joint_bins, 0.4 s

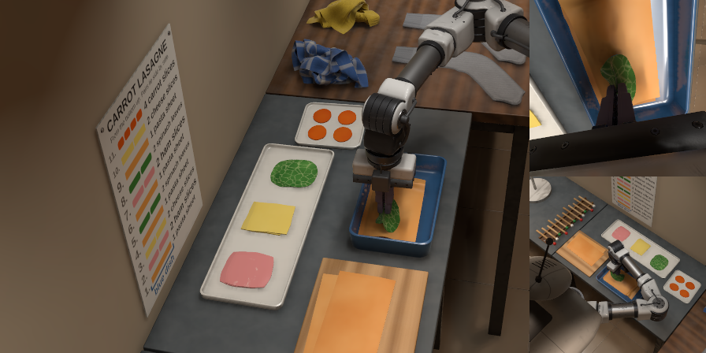R joints 51 86 -95 126 -96 89 -16, 620 76 857, -1 -2 -100, -100 -1 1, 3. Torso joints 641. Base. Camera 404 1284 1980, 27 -72 -64, -96 -28 -9

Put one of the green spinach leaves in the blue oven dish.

130 124 118 132 119 123 132 13 128 128 128 128
